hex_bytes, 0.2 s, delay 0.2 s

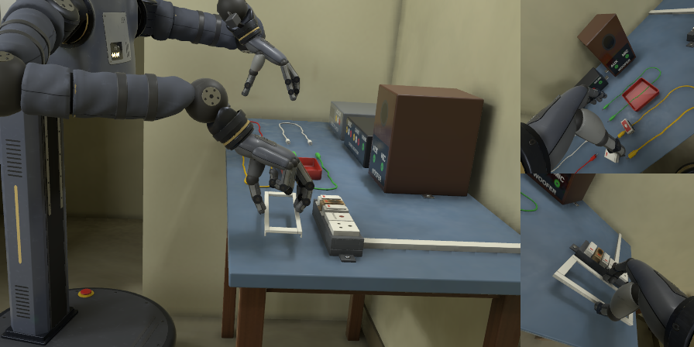R 56 340 952, 16 99 -5, 99 -16 3, 48, tips 17 16 124, 23 79 126, 6 80 126, -10 43 56, -22 42 51. L 37 219 1413, 0 100 0, -99 0 10, 96, tips 15 12 123, 21 -106 124, 4 -106 125, -13 -107 122, -28 -104 102. Base. Camera 391, 2 29 96, 100 -6 0

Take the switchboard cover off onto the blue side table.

8047F3857800800800A797EC7C481380A82A8127FE82F80D800800800800800800800800800800800800000800800800800800800800800800800800800800800800800800800
